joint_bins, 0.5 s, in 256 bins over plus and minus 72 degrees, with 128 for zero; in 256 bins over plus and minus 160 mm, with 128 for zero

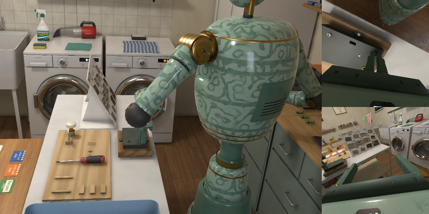R joints -35 22 8 116 -78 37 -103, 332 -236 196, 80 58 -14, 58 -81 -1, 110. L joints -4 49 -30 119 68 -102 -33, 260 299 70, 0 2 -100, -96 26 1, 8. Torso joints 486. Base. Camera -981 1098 910, 74 -53 -41, -56 -83 6

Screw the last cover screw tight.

128 128 128 128 128 128 128 255 138 137 112 128 128 139 29 0 129 128 128 128
